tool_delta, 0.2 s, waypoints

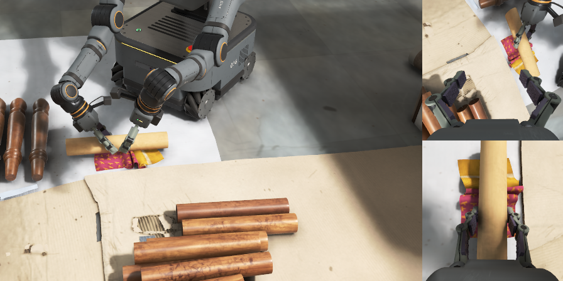R -259 1137 1358, 59 80 -6, 19 -21 -96, 55. L -171 942 1164, -39 90 21, 20 -14 97, 106. Camera 1182, 4 63 78, 100 -6 0

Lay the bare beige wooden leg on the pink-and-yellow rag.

R498500501500500500490 L500500500
